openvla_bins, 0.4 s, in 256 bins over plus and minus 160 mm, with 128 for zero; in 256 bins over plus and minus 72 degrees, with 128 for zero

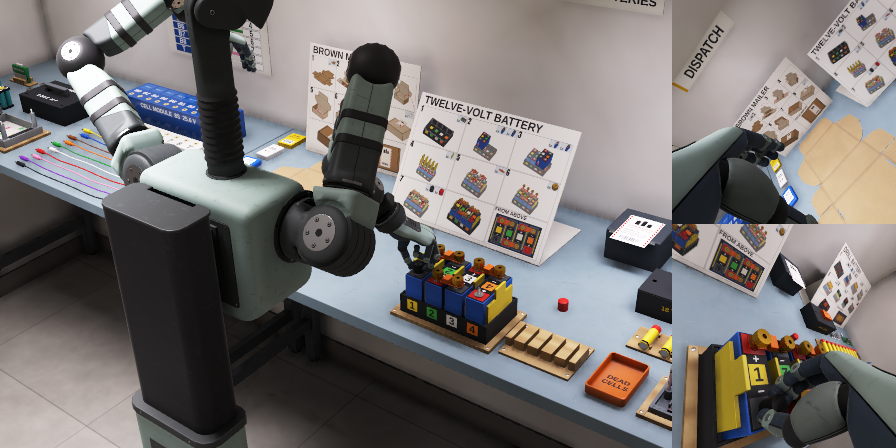R 163 80 1788, 6 86 50, 100 -6 -2, 12, tips 15 26 104, 20 51 105, 5 51 104, -9 36 47. L -217 -326 1970, 6 87 50, -63 42 -66, 81, tips 13 10 103, 18 -89 104, 3 -89 105, -11 -90 102. Base. Camera 1087, -6 -87 -50

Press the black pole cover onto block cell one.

128 123 125 128 128 128 1 128 123 130 128 130 129 128 129 129 128 128 128 128 128 128 128 128 128 255 128 128 128 128 128 128 128 128 128 128 128 128 128 128 128
